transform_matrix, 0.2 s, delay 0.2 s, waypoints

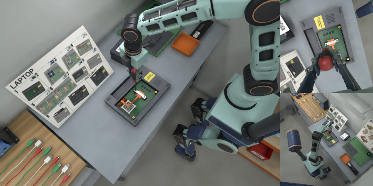R 464 238 185, 0 -1 -100, -99 10 0, 31. Base. Camera 179 574 884, 27 -36 -89, -79 -61 0
matrix: -0.105 -0.994 0.001 0.464 -0.994 0.105 -0.007 0.238 0.007 -0.001 -1.000 0.185; gripper: 0.031
base: 0.000 0.000 0.000

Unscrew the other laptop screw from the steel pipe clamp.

matrix: 0.741 -0.672 -0.001 0.462 -0.672 -0.741 -0.012 0.236 0.008 0.010 -1.000 0.183; gripper: 0.001
